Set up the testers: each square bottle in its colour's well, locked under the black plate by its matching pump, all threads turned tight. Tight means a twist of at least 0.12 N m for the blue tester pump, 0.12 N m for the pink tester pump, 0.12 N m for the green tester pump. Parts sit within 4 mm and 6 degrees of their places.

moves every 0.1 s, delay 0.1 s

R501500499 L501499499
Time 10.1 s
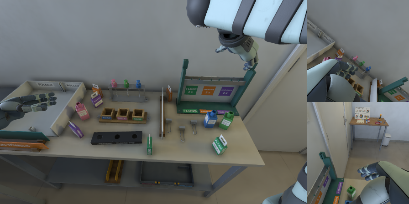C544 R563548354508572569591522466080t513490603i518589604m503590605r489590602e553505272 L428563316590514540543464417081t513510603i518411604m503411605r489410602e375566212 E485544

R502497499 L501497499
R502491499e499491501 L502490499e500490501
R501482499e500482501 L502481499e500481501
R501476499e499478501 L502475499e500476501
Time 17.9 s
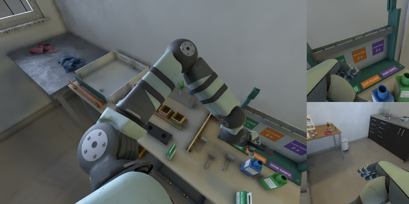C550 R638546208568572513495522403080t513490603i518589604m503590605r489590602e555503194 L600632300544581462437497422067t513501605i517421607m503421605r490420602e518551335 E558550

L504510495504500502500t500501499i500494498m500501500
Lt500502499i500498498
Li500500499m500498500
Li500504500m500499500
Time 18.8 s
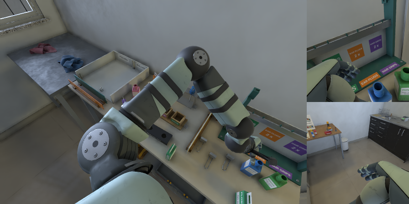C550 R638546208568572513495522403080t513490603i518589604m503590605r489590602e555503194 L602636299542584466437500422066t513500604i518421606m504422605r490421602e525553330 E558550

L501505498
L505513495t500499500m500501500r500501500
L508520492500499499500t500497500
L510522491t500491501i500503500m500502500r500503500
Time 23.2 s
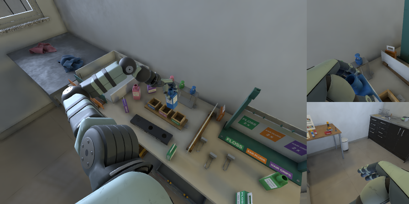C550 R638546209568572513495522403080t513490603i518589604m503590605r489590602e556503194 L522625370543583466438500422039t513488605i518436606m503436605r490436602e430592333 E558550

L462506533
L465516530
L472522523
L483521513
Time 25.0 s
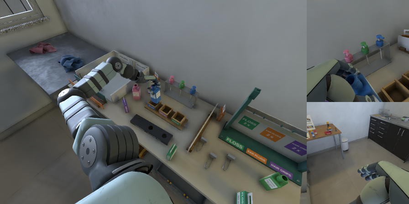C550 R638546208568572513495522403080t513490603i518589604m503590605r489590602e557503194 L503637386538588471437501422039t513488605i518436606m503436605r490436602e427593329 E558550

L500509494510501510500
L500512496507501506500
L500515498
L499516499
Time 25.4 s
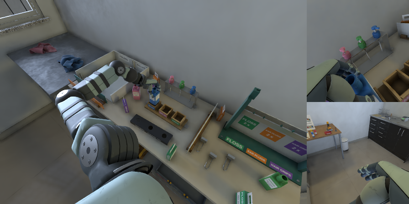C550 R638546209568572513495522403080t513490603i518589604m503590605r489590602e556503194 L503642385529594480436503423039t513488605i518436606m503436605r490436602e425593329 E558550

L499515499500500500500
L500514498
L500513498
L499507499
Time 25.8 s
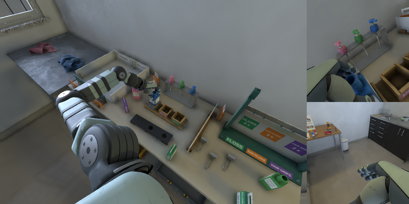C550 R638546209568572513495522403080t513490603i518589604m503590605r489590602e556503194 L503649385529594480436503423039t513488605i518436606m503436605r490436602e426594328 E558550

hold
L500499498
hold
Lt501483497i499511498m500505499
L500499499500500501500t500494500i500504500m500502500r500501500
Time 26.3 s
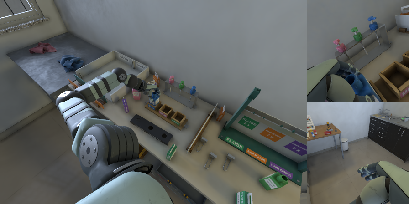C550 R638546209568572513495522403080t513490603i518589604m503590605r489590602e556503194 L503650385529594480436503423039t513488605i518436606m503436605r490436602e426594328 E558550

L500499499501500502500t500501500i500499500m500499500r500499500
hold
Li500499500m500499500r500498500
Lt500500499i500499500m500499500
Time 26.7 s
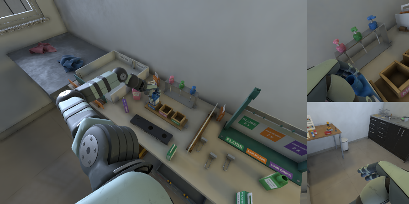C550 R638546209568572513495522403080t513490603i518589604m503590605r489590602e556503194 L503650385527594481436503423042t513490605i518435606m503435605r490435602e426594329 E558550

L499497499t500502500i500498500m500497500r500497500
L498489499t500505500i500493500m500494500r500494500
L495479501t500501500i500497500m500498500r500497500
L487470506500496499500t500502500i500496500m500496500r500496500
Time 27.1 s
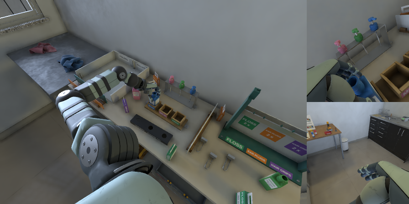C550 R638546209568572513495522403080t513490603i518589604m503590605r489590602e556503194 L502646386527594481436503423050t513493604i518430606m503431605r490431602e425593328 E558550

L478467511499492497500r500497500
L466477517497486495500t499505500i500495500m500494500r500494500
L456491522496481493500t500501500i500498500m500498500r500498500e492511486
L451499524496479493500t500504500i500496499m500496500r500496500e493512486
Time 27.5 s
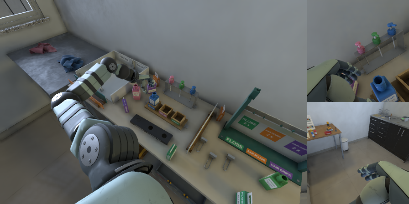C550 R638546209568572513495522403080t513490603i518589604m503590605r489590602e556503194 L489636393537591484453503412056t513495604i518426606m503426605r489426602e422595324 E558550

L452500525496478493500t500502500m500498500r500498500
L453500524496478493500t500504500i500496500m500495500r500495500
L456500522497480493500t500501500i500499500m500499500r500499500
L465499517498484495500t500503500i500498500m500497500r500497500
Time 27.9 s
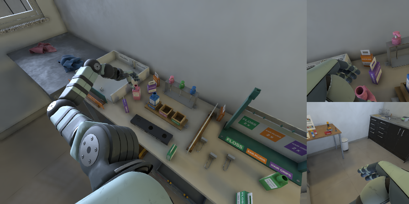C550 R638546209568572513495522403080t513490603i518589604m503590605r489590602e557503194 L469637404551586492483501402063t513498605i518423605m503423605r489422602e420597320 E558550

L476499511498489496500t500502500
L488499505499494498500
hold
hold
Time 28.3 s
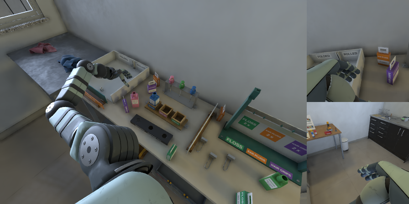C550 R638546209568572513495522403080t513490603i518589604m503590605r489590602e557503194 L463637407555584496493500400066t513500604i518422605m503421605r489421602e420597319 E558550

hold
L500499489500497500500
L499499477500494501500
L498498464501490501500e489522465
